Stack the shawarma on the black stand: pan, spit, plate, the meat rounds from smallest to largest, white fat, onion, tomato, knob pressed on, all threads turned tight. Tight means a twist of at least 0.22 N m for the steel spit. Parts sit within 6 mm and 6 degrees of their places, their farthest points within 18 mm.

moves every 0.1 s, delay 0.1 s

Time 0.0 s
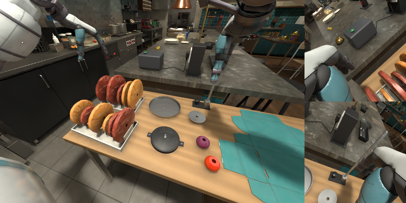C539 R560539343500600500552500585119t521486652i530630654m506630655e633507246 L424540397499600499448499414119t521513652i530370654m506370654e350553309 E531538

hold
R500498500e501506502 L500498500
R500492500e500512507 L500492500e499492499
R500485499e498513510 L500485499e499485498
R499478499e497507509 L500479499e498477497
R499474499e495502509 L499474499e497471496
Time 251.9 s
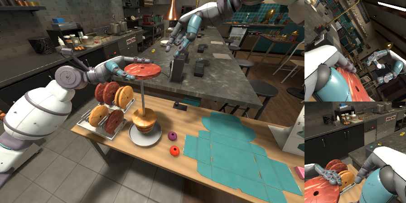C542 R521531359446582481467500594030t521523653i521593655m509554593e646502270 L489546346594500465465500406119t520513651i530381657m505365654e361607270 E506541

hold
L498500500503500500500
L496502499506500499500m503518502
L495504499506500499500
L497507499504500499500
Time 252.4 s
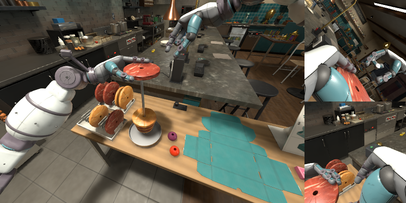C542 R521531359446582481467500594030t521523653i521593655m509554593e646502270 L488546346593501464464505407119t520513651i530381657m505365654e362609269 E506541

L498508500503500500500
L500510500501500500500
L500510500
L500511499
L500513500
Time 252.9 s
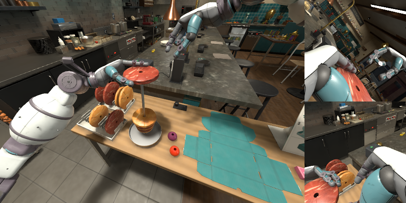C542 R521531359446582481467500594030t521523653i521593655m509554593e646502270 L488551346594502465465508407119t523513651i530381657m506365654e364614266 E506541

L501513500t497486503
L501510500t498494501i499500500m501508501
L500507500t499500500i499500500m500499500
Li500499500
Lt499501499m500500499
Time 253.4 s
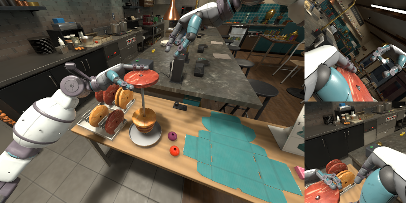C542 R521531359446582481467500594030t521523653i521593655m509554593e646502270 L488555346594501465465508407119t525514651i531381657m506363653e365616264 E506541

Lt498501499i500499500m500501499
Lt498501499i499498499m500500499
Lt498505496i499491496m500496496
Lt504512493i498483491m500493493
Lt499515492i498477487m500491491
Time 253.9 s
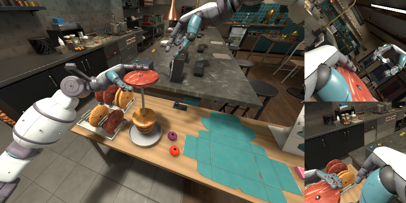C542 R521531359446582481467500594030t521523653i521593655m509554593e646502270 L488555346593502465465508407119t523520647i531376654m506360650e365616264 E506541

Lt499513493i499474481m500492493
Lt496506497i500486491
Rt500502500i500498500 Lt498501499i501496498m500499499
R493502497 L495500502t499499500i500502503
R481505493t501508499i501492499m500500499 L486500505t499501500i500500501m500498499
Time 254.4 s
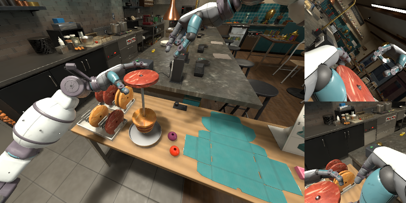C542 R521531359446582481467500595029t521524653i522592655m509554593e646502270 L488555346593502465465508407119t522532641i530351639m506351642e365616264 E506541

R466509489t500502500i500496500m500501500e487488511 L477500508501500503500t500505496i500496497m500495496
R454511485t500504499i501495499e481483515 L472500510503500509500
R449513482t500499500i500501500e478481517 L471501510505500514500
R449515482e474480519 L472504508507500516500t500501499
R459519486e477485517 L472508508507500517500
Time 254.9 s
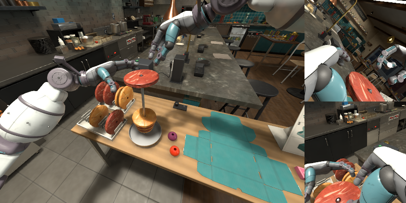C542 R501537352446582481467500594022t522528653i522587654m509555593e639496276 L475556350592516465463508407119t522537637i530347637m506346638e360610263 E506541

R474528490m500499500e485494514 L470512508507500518500e477468498
R488529495e493502509 L468515508507500519500
R497525498e498506506 L468517507507500519500
R501526500e500508505 L467520507506500519500
R501533500e500510506 L466522507507500518500
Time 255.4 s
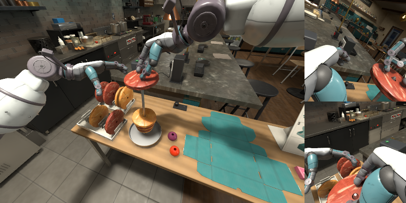C542 R491549348446582481467500594023t523527653i523588655m509554593e632493282 L459565354582549469461507408119t521538637i530347637m506346638e349594262 E506541

R501541501t497500500e499512508 L465523508507500518500
R501547501e499516510 L465525509507500519500
R501550501t496500500i499500500e499517511 L466524508507500519500
R502551500t495500500 L467526507506500518500
R502550500 L467526507507500518500
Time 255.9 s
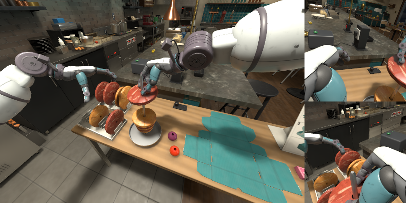C541 R491570349445582481467500594023t524528653i523588655m509554593e631500286 L440579358561575477459506409119t521538637i530347637m506346638e341583257 E506541

R501550501t495500500i499500500e500529513 L468526507507500519500
R502550501t495500500e500530512 L471525506507500519500
R502550501e499534512 L473526506507500519500
R502546501t495500500e501536510 L477527505507500518500
R502537501t496499500i499500500e502530507 L479525505507500518500
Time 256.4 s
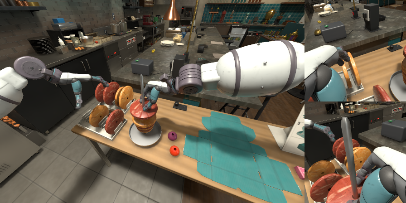C541 R491595348446582481467500594023t521528653i522589655m509554593e631517293 L422595362531594489457503410119t521538637i530347637m506346638e336573251 E506541

R502527501t496496500i498502500e501521505 L484524503506500518500
R501521500t497496500 L488524501506499518500
R500514500t498495500i499503500 L493520501506500516500
R501507501 L497514501505500512500
Rt499496500i499503500 L500509500503500508500
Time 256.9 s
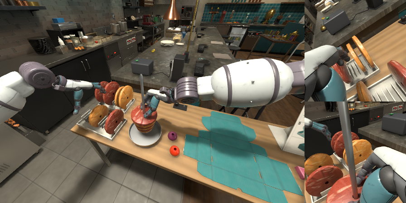C542 R491603348446582481467500594025t520526653i522589655m509554593e632523295 L415605363505600498457500410119t521538637i530347637m506346638e335570250 E506541

hold
Ri498503500
Rt499497500
Ri499503500
R506496503t500495501i498505500 L501507501
R513485506i498505500 L502517501
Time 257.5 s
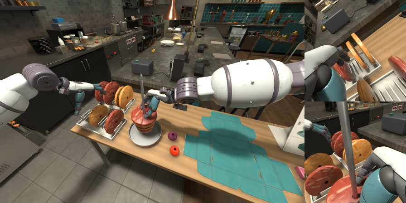C542 R491603348446582481467500594029t520524653i522592655m509554593e632524295 L414606363500600500457500410119t521538637i530347637m506346638e335571250 E506541

R522471509t501498500i499502500 L501527500
R528461510t501502500i500499500e509454477 L500532500
R532456511i500498500e511456473 L500535499
R533455512t501502500e515469471 L500535499
R533458512e519486472 L500534499
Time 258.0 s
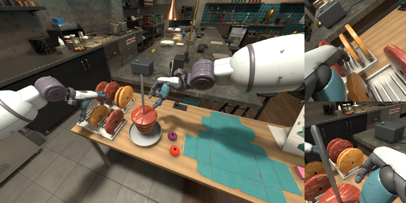C541 R504586353446582482467500595032t521522654i521594655m509554593e636508286 L415622364500600500457500410119t521538637i530347637m506346638e336575249 E506541

R532456512i500499500e520497474 L501529501
R529453510e518501477 L500522501
R525451509e514500481 L500517500
R517448506e508496486 L499509500t500496503i500503503m500504503
R510446504e503489489 L500505500t500492505i500507506m500507506
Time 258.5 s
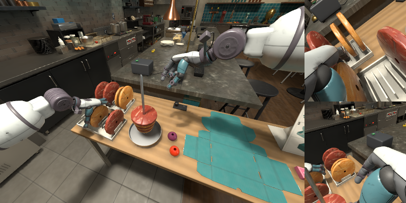C542 R519562358446582481467500595031t521523654i521593655m509554593e645505272 L415634364500600500457500410119t521538637i530347637m506346638e337580247 E506541

R504446502e499485492 Lt500491507i500510508m500510508
R501444502e497484494 Lt500501499i500511508m500511508
R500453501e496485496 Lt500504497i500504503m500501500
R500464501 Lt500497501i499502500m501502499
R500479500 Lt500486508i499503500m501503499
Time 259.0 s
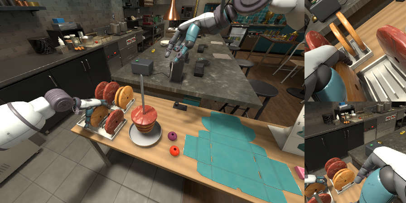C542 R521535359446582481467500595031t521523654i521593655m509554593e646498268 L415635364500600500457500410119t521536638i530358646m505354645e337581247 E506541

R500492500 Lt500481509i499507501m501506501
Lt501488505i500510503m500507502
Lt501489504i499512505m500511504
Lm500512505
Lt501492503i499506503m501513505
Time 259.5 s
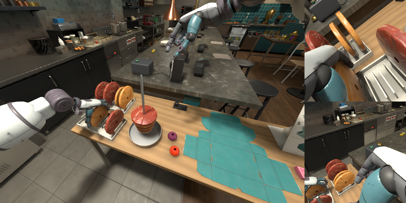C542 R521532359446582481467500594031t521523654i521593655m509554593e645496268 L415635364500600500457500410119t521520647i530368649m505356645e337581247 E506541

Lt501490503i499505503m501514505
Lt501489503m501514505
Lt500488503i499505502m501515505
L499495499t500487503i499506502m501516505
L500486499t500482505i499511505m501523507
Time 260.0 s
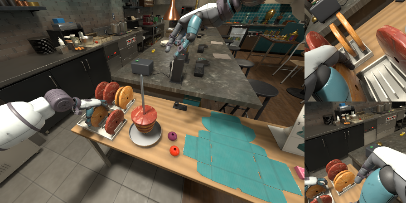C542 R521532359446582481467500594031t521523654i521593655m509554593e645496268 L415634364500600500456500410119t521516649i530374652m505358649e337580247 E506541

L500471501t500482505m501524507
L501457501500499499500t501481505
L504447503497499494500t501479505i499503501
R500499499 L509444506494499488500
L513445509492499483500
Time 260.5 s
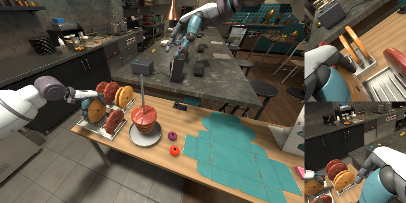C541 R521532359446582481467500594031t521523654i521593655m509554593e645496268 L416616365505600498457500410119t523517650i530380656m504361652e336576249 E506541

L515447509491499482500t497480504m503521503
L517448506491499481500
L519447502491499481500
L519447499492499482500
L519447497492499482500t497482503i500506501m502519503
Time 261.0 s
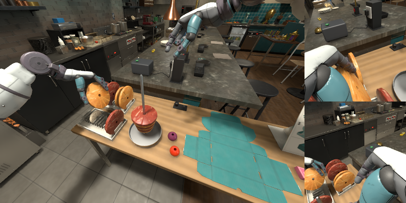C542 R521532359446582481467500594031t521523654i521593655m509554593e645496268 L426588366537591483458500409119t522516650i530381657m505361653e341579259 E506541

L520448495492499482500
L521450493492500482500
L523450491492500482500t498484503i499501500m502518503
L524451489492499483500
L526453487492499483500t499486503i500499500
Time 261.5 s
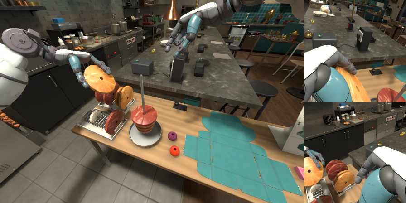C542 R521532359446582481467500594031t521523654i521593655m509554593e645496268 L439561363563572471459499409119t521515650i530386657m505360652e345581268 E506541

L528455485492499482500t499487503i500498500e506504508
L531458483492499482500
L534461481492498482500t500486503i500501500m502519503
L539468480493498481500t500484503i500504500m502520502
L543476480493499480500t500482504i499505501m502522503
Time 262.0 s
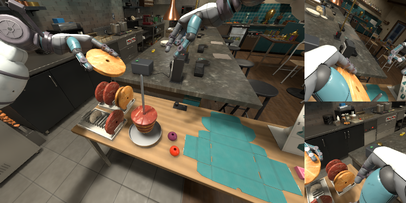C542 R521532359446582481467500594031t521523654i521593655m509554593e645496268 L458537353584542465462499408119t521515650i530386658m505360652e350585273 E506541

L547490482493499481500i499502501m502519503
L550505485493498481500t500485503i499500500m502517502
L550520489494498483500m502521503
L546530494494499485500t500483504i500499500m502522503
L536530499495499487500
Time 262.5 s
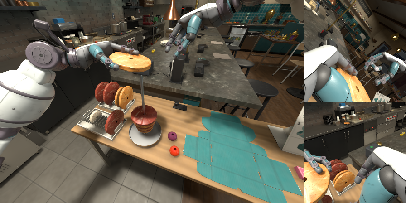C542 R521532359446582481467500594031t521523654i521593655m509554593e645496268 L481538346592513464464500407119t521515650i529390658m505360652e357599273 E506541

L524525500497499490500
L512515500498499494500i500499500
L504506500m502521503
hold
L500499500t500486503i499497500m502516503
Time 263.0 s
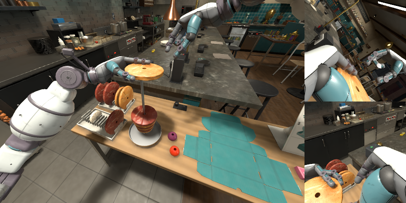C542 R521532359446582481467500594031t521523654i521593655m509554593e645496268 L490546346594500465465500406119t520515651i530388658m505360652e366612270 E506541

Lt500492502i499492499m502514503
L498501499502500499500t500496501i500490498m502514503
L493502499505500497500t500498500i500490498m502514503
L491504499506500496500t500499500
L492505499505500496500t501499500i500497499m502513503
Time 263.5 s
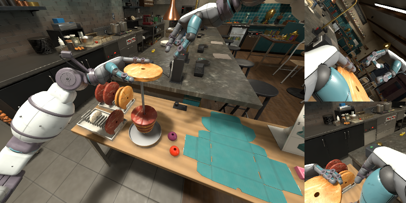C542 R521532359446582481467500594031t521523654i521593655m509554593e645496268 L488547346594499465465506407119t520517650i530377656m505359652e368616268 E506541

L495508499503500498500t501497501i500499500m502514503
L498510500t501490502i500504501m502515502e502507493
L500511500t500483504i500510502m502518502e501505495
L501512500t500482504i500510502e502506495
L501512500t497483503m501520503e502506494
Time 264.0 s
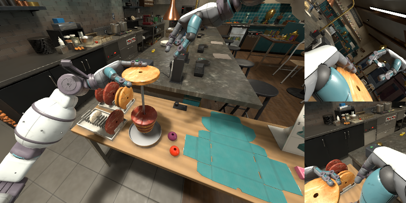C542 R521531359446582481467500594031t521523654i521593655m509554593e645496268 L486551346594498465465509407119t524516651i530384657m506360652e369620264 E506541

L501512499500501500500t496484503i499502500e502505494
L500510499t498493502i499500500m500509502
L500507500t500501500i500499500m501500500
Lt500502499i500499500m500499500
Lt499501499i500498500m500500499
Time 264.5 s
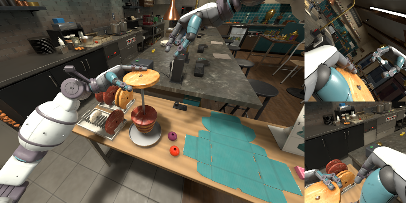C542 R521532359446582481467500594031t521523654i521593655m509554593e645496268 L486555346593498464465510407119t525517651i531385658m506358652e370622262 E506541

Lt498501499m500500499
Lt501502499i500498499m500500499
Lt501506497i500489497m500497497
Lt498509495i499476489m500496494
Lt498510494i499470484m500495492
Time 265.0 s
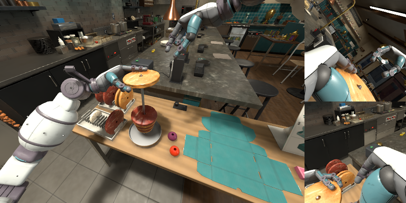C542 R521532359446582481467500594031t521523654i521593655m509554593e645496268 L486555346593498464464509407119t525522647i531379656m506355648e370622262 E506541

Lt495510494i499479487m500494493
Lt496510492i500485490m500493493
Lt499506494i500492494
Rt500501500i500499500 Lt501503497m500499498
R492502497t500504500i501495500 L494500502
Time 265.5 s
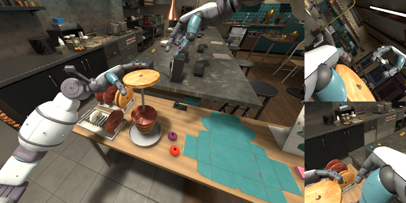C542 R521531359446582481467500594031t521523654i521593655m509554593e645496268 L486555346593498464464509407119t521537637i530349638m506346638e370622262 E506541

R479506492t500504499i500496499 L485500506m500501501
R464510487t501511498i502489498m500500497e488497515 L471500511
R453512484t500502500i500498500m500501500 L458501516i500499500m500499500
R447515483t500506499i500494499m500500499 L456501516504501502500t500496503i500503503m500503503
R448517482t499497501i499503501m500500502 L464500512509503504500t500492505i500506506m500506506
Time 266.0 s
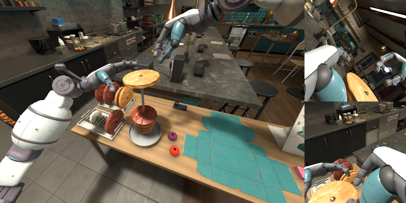C542 R505536353446582481467500594020t522530653i523586654m509554592e640494273 L473555351593499464464510407119t521537638i530348638m506347639e368621260 E506541

R460522486e480497521 L476500508514504506500t500489507i500510508m500510508
R477527491e490509517 L485502504516505508500t500491506i500511508m500511508
R492530497e497512511 L490504501517505508500i500511507m500511507
R499526499e500509506 L491506499518506508500t500497501i500511506m500511506
R501529499e501509505 L489508497518506508500t500498501i500511506m500511505
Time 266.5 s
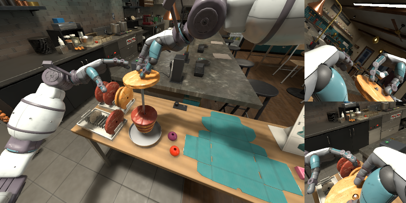C542 R490549348446582481467500594022t522528653i522588655m509554593e632494283 L462558353588522459454531417119t521524646i530364650m506364651e370620265 E506541

R501539500e500512507 L488509495518505508500t500496502i500511504m500511503
R501547500e500516509 L488512495517505509500t500493504i500511502m500511501
R501551500e499519511 L489513494517506509500t500491505i500511501m500510501
R501552500e499521512 L490514493517506508500t500490504i500508499m500510500
R501553500t497498500e499525513 L490515492517506508500t500489503i500508499m500510500
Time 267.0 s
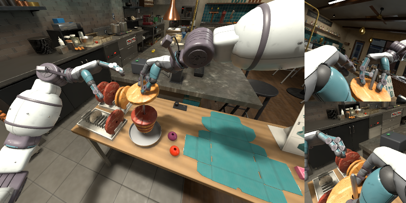C541 R491568348445582481467500594022t523529653i522588655m509554593e632499286 L456564350581545462442546433115t521516651i530381655m506380654e370618267 E506541

R501552500e499527513 L489516491517506508500t500490502i500509500m500510500
R502552500 L489517490518506509500t500491500i500510500m500510500
R502548500t496498500 L490518490517505509500t500491500i500510500m500511500
R502541500i499500500 L491518490517505508500t500490500i500511500m500511500
R502531501t496495500i499503500e500520506 L491519489517506508500t500490500i500511500m500511500
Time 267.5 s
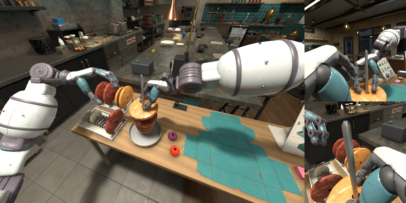C542 R491592348446582481467500594022t522529653i522588655m509554593e632514292 L450574346569567473429555455082t521499653i530396654m506397654e368619265 E506541

R501522501t496494500e499515505 L490519488517506508500t500489500i500511500m500511500
R501513501t497494500i499503500e501508502 L490519488517506509500t500489500i500511500m500511500
R501507500i499503500 L490520488517506509500t500489500i500505500m500505500
Ri499503500 L491521488517506508500t500489500i500505500m500505500
L491520488518505508500t500489500
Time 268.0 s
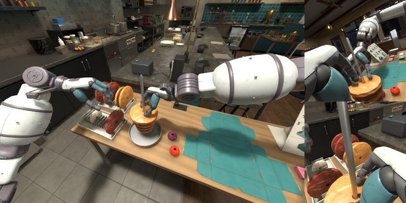C542 R491599348446582481467500594028t520524653i522591655m509554593e632521294 L444585340556582490418554481051t521482653i529411654m506411654e366620259 E506541

Rt499498500 L492521489517505508500t500499500i501500500m500501500
Rt500499500 L492520489517506509500t501495499i500505499m500503499
L493520490517506509500t500498500i500501500m499500500
Rt501501500i500499500 L493520491517505508500t500495500m500500501
Rt502507499i501494499m500500498 L494520491517505508500t500498500i500499500m500500501
